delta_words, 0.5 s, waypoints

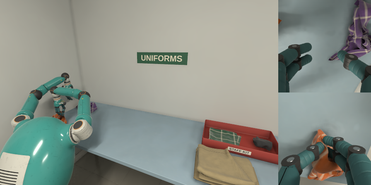R -720 608 1261, 4 99 10, -30 10 -95, 0, tips 0 -7 147, 12 5 148, -12 4 148. L -708 532 1492, 8 98 16, 28 -17 94, 45, tips 0 32 145, 12 -30 147, -12 -30 147. Base. Camera 735, -1 32 95, 100 3 0

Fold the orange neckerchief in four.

R right 57 up 72 away 10 tipaway 8 tipright 4 open 1t500517492i500487494m500485493 L right 0 open 1t500500500i500500500m500500500 B500500500
